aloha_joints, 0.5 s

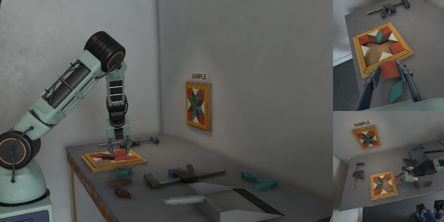R joints 18 43 65 117 -54 18 0, 438 389 90, 18 56 -81, 97 -22 7, 53. Torso joints 306. Base. Camera 17 -1041 472, 41 90 -14, 91 -42 -3
[0.310, 0.744, 1.140, 2.036, -0.935, 0.316, -0.006, 0.38, 0.306, 0.000, 0.000, 0.000]

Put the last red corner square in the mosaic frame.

[0.102, 0.845, 1.129, 1.966, -1.005, 0.341, -0.031, 0.32, 0.307, 0.000, 0.000, 0.000]
